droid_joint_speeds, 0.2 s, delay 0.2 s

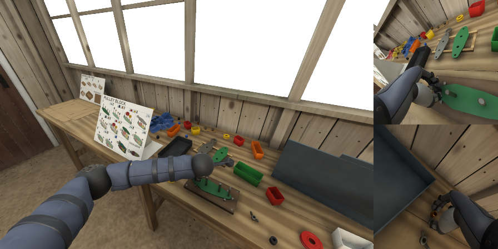R joints 37 82 -53 46 104 -38 -13, 437 -791 865, 0 0 -100, 86 -50 0, 25, tips 15 27 124, 24 67 125, 6 67 125, -10 40 66, -21 39 60. L joints 71 11 -84 95 34 -95 91, 542 -35 892, 0 0 -100, -98 -18 0, 12, tips 16 -33 124, 24 -59 125, 6 -61 125, -10 -42 56, -22 -41 51. Torso joints 682. Base. Head 1 32. Camera 139 3 1416, 85 2 -53, 2 -100 0

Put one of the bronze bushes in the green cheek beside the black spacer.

[0.00, 0.02, 0.00, 0.04, -0.01, 0.00, 0.03, 0.72, 0.000, 0.000, 0.000, 0.000, 0.000, 0.000, 0.000, 0.000, 0.000, 0.000, 0.000, 0.000, 0.000, 0.000, 0.000, 0.00, 0.00, 0.00, 0.00, 0.00, 0.00, 0.00, 1.00, 0.000, 0.000, 0.000, 0.000, 0.000, 0.000, 0.000, 0.000, 0.000, 0.000, 0.000, 0.000, 0.000, 0.000, 0.000, 0.000, 0.000, 0.000, 0.00, 0.00, 0.00]
